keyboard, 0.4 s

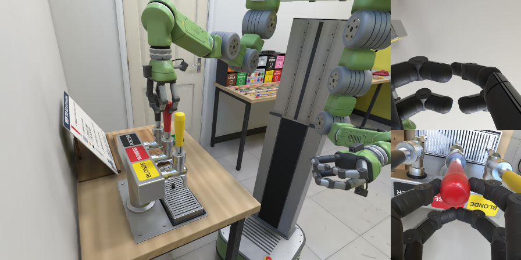R -91 249 634, 0 100 1, 64 0 -77, 24, tips 18 -20 146, 18 20 146, -18 5 141, -18 -5 141. L 298 312 393, -91 16 -39, 32 -35 -88, 0, tips 0 0 147, 18 -11 108, -18 -11 108, -18 11 108. Base. Camera 605, 2 45 89, 100 -4 0

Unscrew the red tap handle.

R> d14 s5 q47 x15
